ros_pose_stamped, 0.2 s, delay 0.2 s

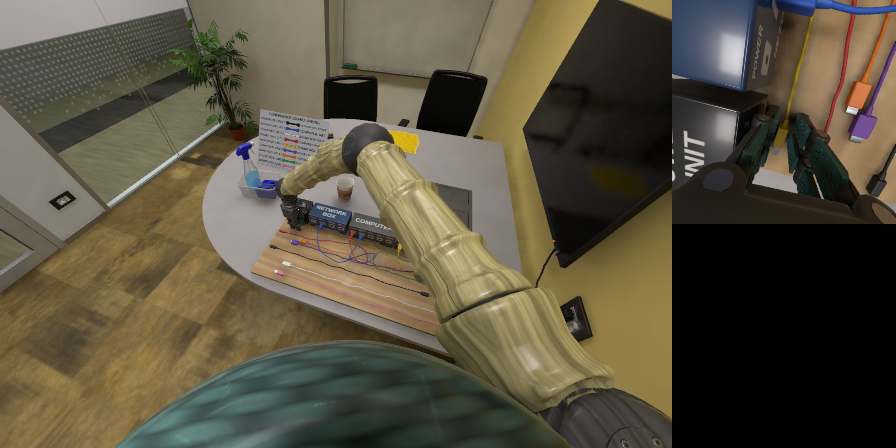R 892 53 35, 8 -6 -99, -84 53 -10, 22. Camera 128 -12 886, 65 -10 -75, -15 -99 0
pose: {position: {x: 0.8921, y: 0.0527, z: 0.0354}, orientation: {x: -0.484, y: 0.874, z: -0.046, w: 0.022}}
gripper: {position: 0.0219}

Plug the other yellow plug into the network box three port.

pose: {position: {x: 0.8922, y: 0.0525, z: 0.0318}, orientation: {x: -0.484, y: 0.874, z: -0.046, w: 0.023}}
gripper: {position: 0.0000}
